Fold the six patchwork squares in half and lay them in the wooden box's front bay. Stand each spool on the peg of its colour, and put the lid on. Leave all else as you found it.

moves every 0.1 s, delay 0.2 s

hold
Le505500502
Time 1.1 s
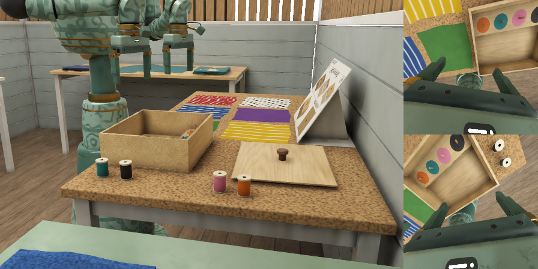C517 R448544522499600500439500421110e378487509 L480543576499600500439499421110e453507640

Le514499506
Le519499508
R500499501
hold
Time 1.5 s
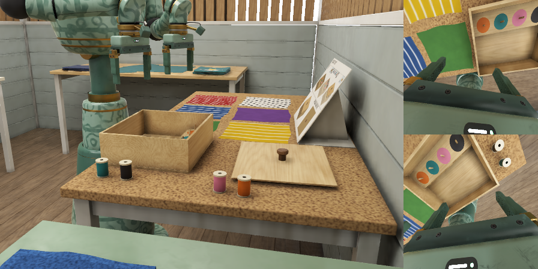C517 R448544522499600501439500421110e378487509 L480543576499600500439499421110e455507641

hold
hold
hold
hold
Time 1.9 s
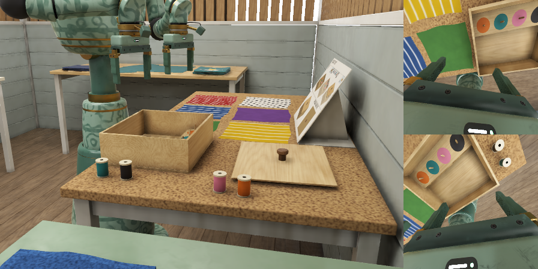C517 R448543522499600501439500421110e378487509 L480543576499600500439499421110e458507642

B499497507
B497491520
L499499500 B494483537
B491476552
B490471563
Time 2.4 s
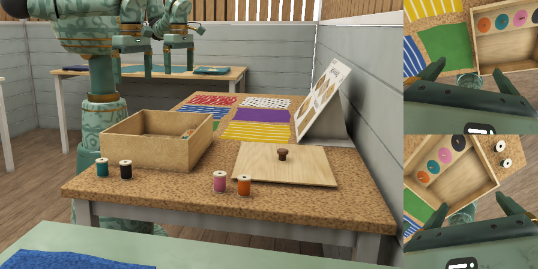C517 R450543523499600500441500419110e379487507 L480543577499600500441499419110e456507643

B490468569
B489467571
B489468568
B491472561
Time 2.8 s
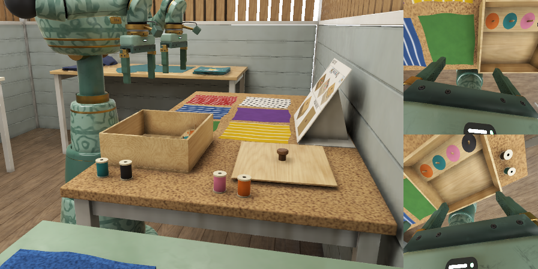C517 R454543525499600500455500411110e388487498 L475543583499600499456499410110e441507644

B493478549
B495485533
B497492515
hold
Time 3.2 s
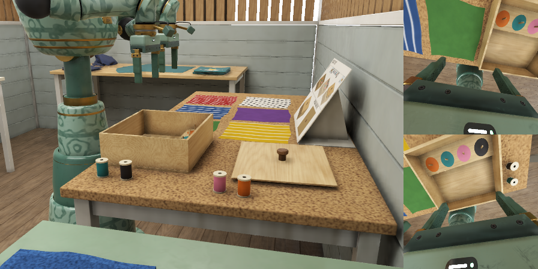C517 R459543528499600500471500404110e399487490 L469543589500600500472499404110e425507644

hold
hold
hold
R501500504500497500500 L501500502500503500500
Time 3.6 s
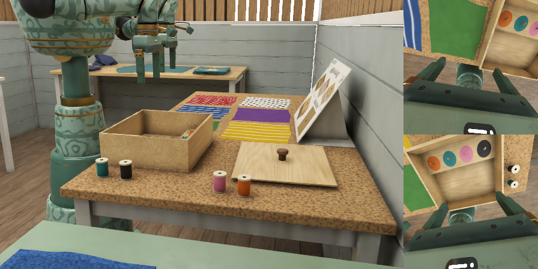C517 R460543529499600500474500403110e400487489 L469543590499600499475499403110e423507643

R502500509500493500493 L503500506500507500493
R504499515500489500500 L505499511500511500500
R505499518500486500490 L506499513500514500496
R506499521500484500500 L507500514500516500500
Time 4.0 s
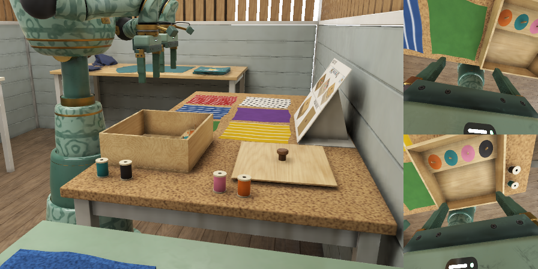C517 R460544530499600500479500402109e401488490 L469543591499600500470499405103e423507644

R506499521500484500496 L507500514500516500496
R506499521500484500500 L506500514500516500500
R506500521500483499495 L506500515500516500495
R506500520500483499500 L507499515500516500500
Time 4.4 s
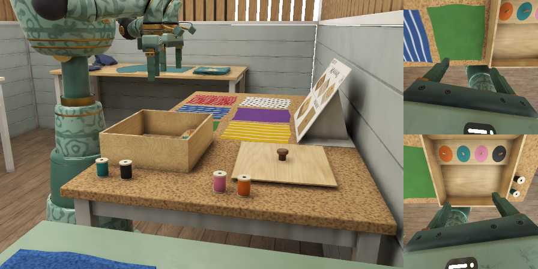C517 R463543538499600500500500400095e406489494 L472543596499600499450499413095e427506650

R506499520500484500496 L507499514500516500496
R506499521500484500500 L507500514500516500500
R506499521500484500496 L506500514500516500496
R505500520500485500500 L506500514500516500500
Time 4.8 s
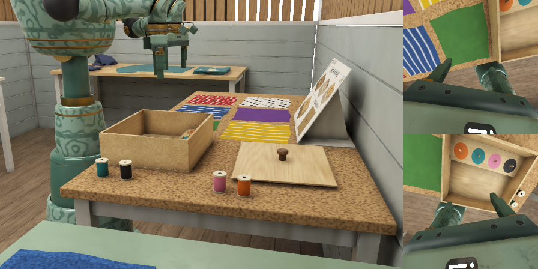C517 R466544547499600500524500403086e411489500 L475543602500600499431499427086e430505657

R505499520500485499495 L506499513501515500495
R506499520500484499500 L507499513501515500500
R506499520500484500496 L507500514500516500496
R506500521500484500500 L507500515500516500500
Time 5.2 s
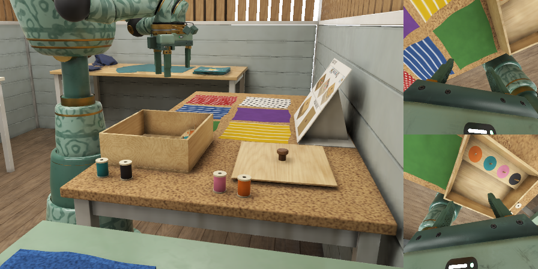C517 R468543555499600500545500411077e416489506 L478543608500600500417499445077e433504663

R505499521500484500495 L506500515500516500495
R505499521500484500500 L506499514500516500500
R506499520500484499496 L507499514500516500496
R506500520500484499500 L507499514500516500500
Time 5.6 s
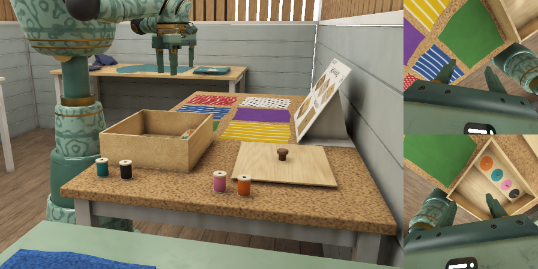C517 R471543564499600500565500424068e421489513 L481543614500600500406500466068e435502669

R506500521500484500495 L507500514500516500495
R506499521500484500500 L507500514500516500500
R506499521500484499496 L507500514500516500496
R505499520500484499500 L506499514500516500500e500497509
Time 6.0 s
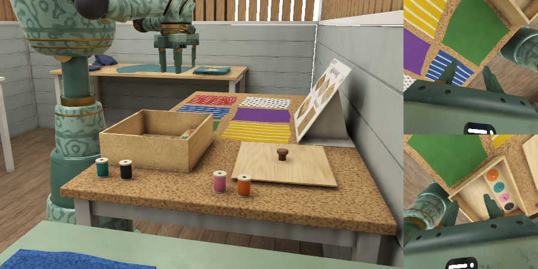C517 R474544572499600500581500441059e425488520 L484543620500600500401500489059e437499674

R505499520500484500496 L506499514500515500496
R505499518500486500500 L505500512500514500500
R504499515500488500500 L505500510500512500500
R503500510500491500500 L503500507500508500500
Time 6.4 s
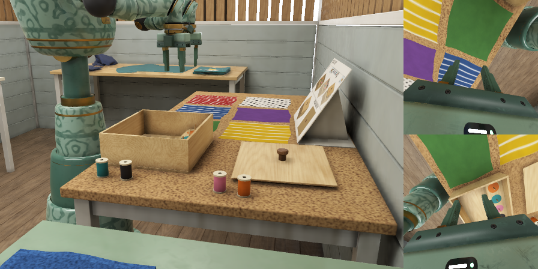C517 R476543581500600500592500461051e428486527 L487543625500600500401500512051e438498678

R502500506500495499500 L502499504500505500500
R501499503500498499500 L500499502
hold
hold
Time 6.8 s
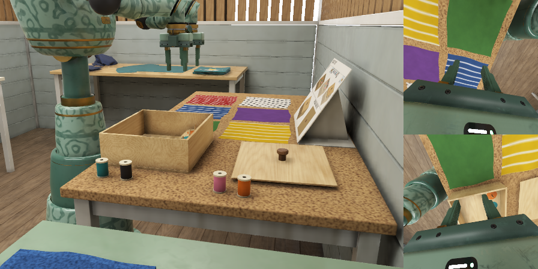C517 R478544585500600500597500474051e430484532 L489543629500600500403500525051e439496680

R499500500 L500500500
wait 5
R499501500 L500501500
R499505500e498507501 L500505500e504500506
R499510500e499513501 L499510500e508502510
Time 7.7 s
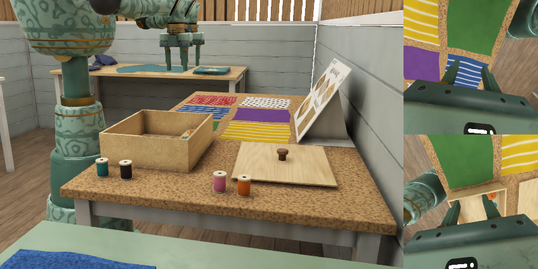C517 R478543586500600500597500474051e430484532 L489543629500600500403500525051e439496680

R499516500e500519500 L499516501e510507511
R500521500e501521499 L500521500e509511509
R500526500e500523500 L500526500e508514508
R500527500e500523500 L500526500e507515506
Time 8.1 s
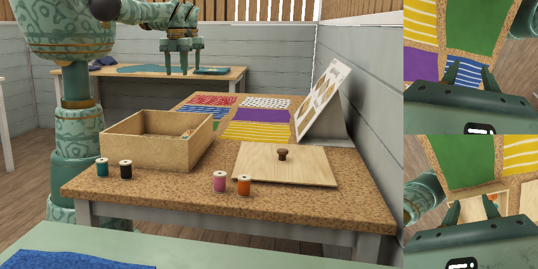C517 R478549586500600500597500474051e430489532 L489549629500600500403500525051e441497683

R499524500e500523500 L500523500e506516505
R500521500e501522499 L500521500e505516504
R500521500e501522499 L500521500e505516504
R500522499e501522499 L499522500e505517504
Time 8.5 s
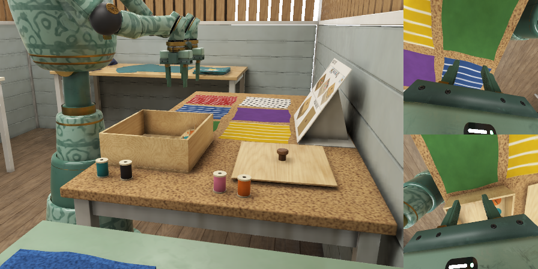C517 R478559586500600500597500474051e430499532 L489559629500600500403500525051e444504686

R499520500e501522498 L499520500e505517504
R499520500e501522499 L499520500e505517503
R500520500e502522499 L500520500e505517503
R500521500e502522499 L500521500e505517503
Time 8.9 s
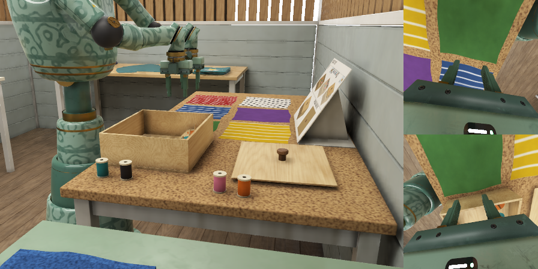C517 R478568586500600500597500474051e430508532 L489568629500600500403500525051e446511688

R500521500e502522498 L500521500e505517503
R500521500e502522498 L500521500e505517503
R500520500e502522498 L499520500e505517503
R500519500e502522498 L499519500e505517503
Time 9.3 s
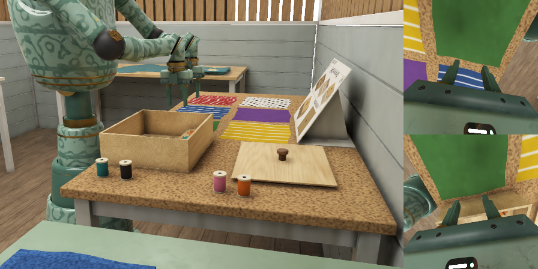C517 R478577586500600500597500474051e431517531 L489577629500600500403500525051e448518689

R500519500e503522498 L500519500e506516503
R499521500e503523498 L500521499e506517503
R499522500e503523497 L500522500e507517503
R500519500e504522497 L500519500e508515504
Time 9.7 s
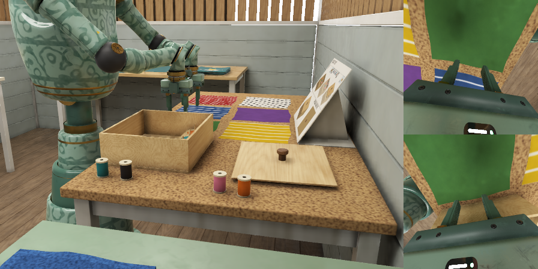C517 R478586586500600500597500474051e432526530 L489586629500600500403500525051e450525690

R500514500e505520496 L500514500e509513505
R499508500e504513497 L499508500e507507504
Le505500503
R500500500
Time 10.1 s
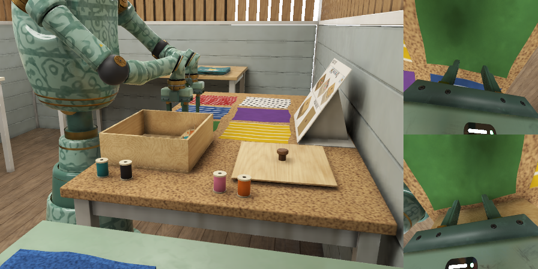C517 R478593586500600500597500474051e434535529 L489593629500600500403500525051e453531692

hold
hold
hold
R499503500 L500503500
R499506500 L500506500
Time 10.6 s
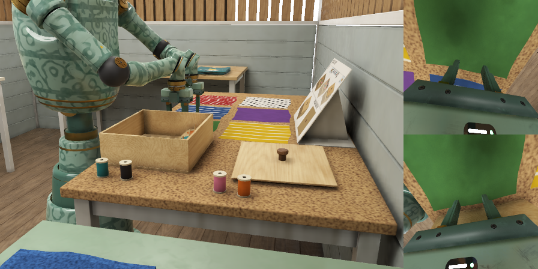C517 R478593586500600500597500474051e434537529 L489593629500600500403500525051e454531693

R499511500 L500511500
R500514500501499500500 L500514500
R499513500 L500514500500501499500
R499511500 L500511500
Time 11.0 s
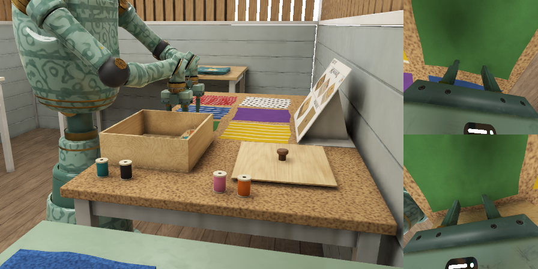C517 R478596586500600500597500474051e433537529 L489596629499600500403500525051e454532692

R499508501500500500500 L500508500
R500506501 L500505500
L500503500
hold
